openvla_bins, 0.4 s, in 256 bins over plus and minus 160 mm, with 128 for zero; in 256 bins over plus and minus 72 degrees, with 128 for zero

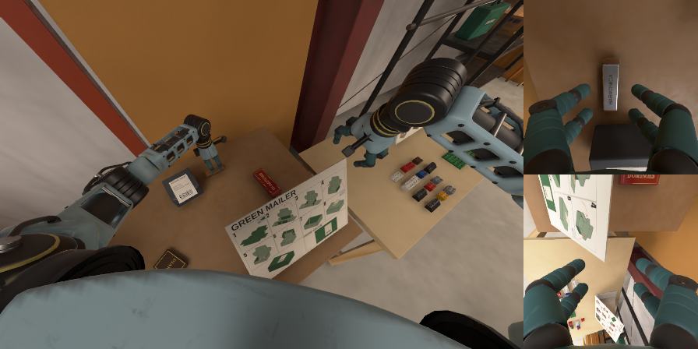R 241 -71 464, 5 19 98, -60 -78 18, 63, tips 18 -40 131, 19 40 131, -19 40 131, -19 -40 131. L -221 -47 786, 0 54 84, 55 70 -45, 50, tips 19 33 131, 19 -33 131, -19 -33 131, -19 33 131. Base. Head 10 57. Camera 699, 0 -54 -84

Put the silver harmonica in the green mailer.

128 128 128 128 128 128 143 128 128 128 128 128 128 128 128 128 128 128 128 128 142 151 128 128 128 116 128 128 128 128 128 128 128 128 128 128 128 128 128 128 128 128 128
